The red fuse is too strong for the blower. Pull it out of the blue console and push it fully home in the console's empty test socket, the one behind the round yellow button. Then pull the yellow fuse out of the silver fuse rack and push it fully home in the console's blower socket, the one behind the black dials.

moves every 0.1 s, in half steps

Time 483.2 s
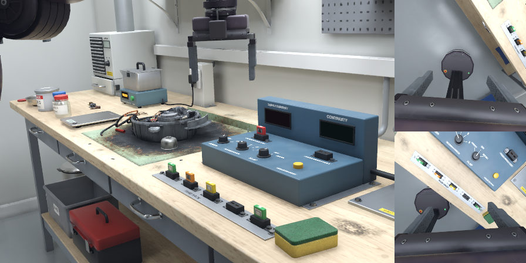C515 R510540492500600500598500478110e494452420 L400516510500600500598500478110e326428475

R497498498 L497498498
R500498497
R506498499503504500500
R516498499506508499500
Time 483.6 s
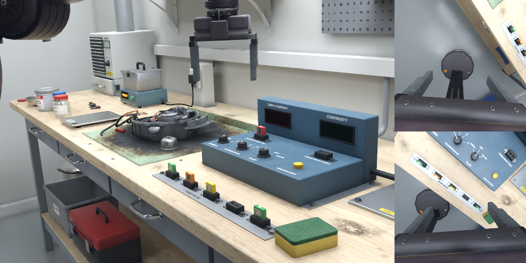C515 R511540492500600501597500476110e495452419 L400516510500600500598500478110e326428475

R527496497508512499500 L497500498
R538498495511518498500
R548502495514524498500e521536471
R556508493516526499500e526548470
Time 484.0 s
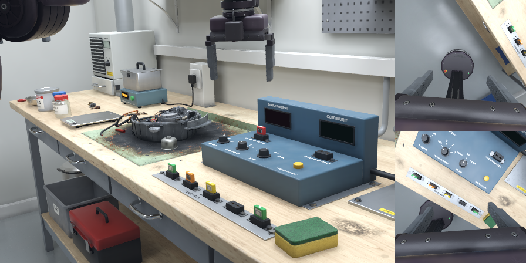C515 R521541492502599510592502462110e497458414 L400516510500600500598500478110e326428475

R562516493517528500500e526554470
R562524493517532500500e525560471
R561534494516534502500e526570477
R556544498515534503500e526578487
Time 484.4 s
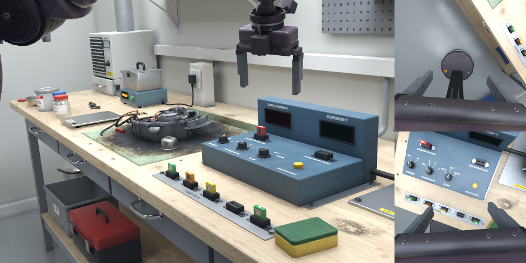C515 R536548491504597522580510441110e503471407 L400516510500600500598500478110e326428475

R547554504514534505500e525582496
R535564513511532505500e523584509
R524570525507528505500e521586522
R513572536504524505500e520588537
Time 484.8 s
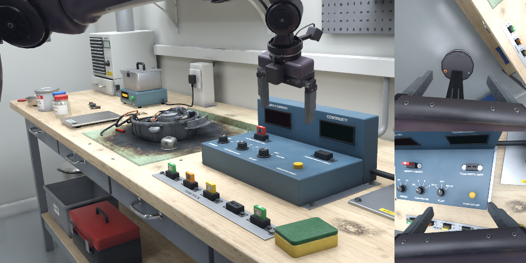C515 R544563495505596528564518425110e508489408 L400516510500600500598500478110e326428475

R501570550502522504500e515586548
R489564561502518501500e510576561
R479554571498512499500e503564571
R473538579496508495500e499546580
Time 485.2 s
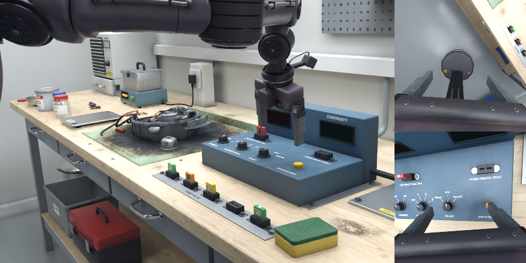C515 R541577510507596526554519418110e510505421 L400516510500600500598500478110e326428475

R471522585497506490500e494536587
R471508585498504489500e490524586
R472498581498502486500e487510584
R474484577497502483500e482502583
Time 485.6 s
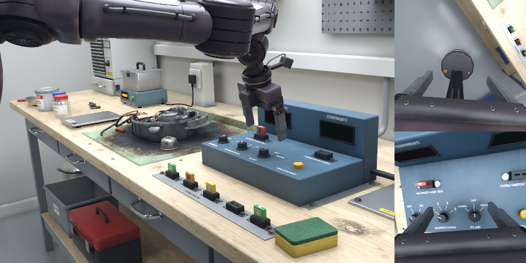C515 R536579529517596524553511416110e508510439 L400516510500600500598500478110e326428475

R476474571498500482500e481496575
R481468565498500482500e480490567
R485464556500500483500e480488559
R486462547500500486500e481484550
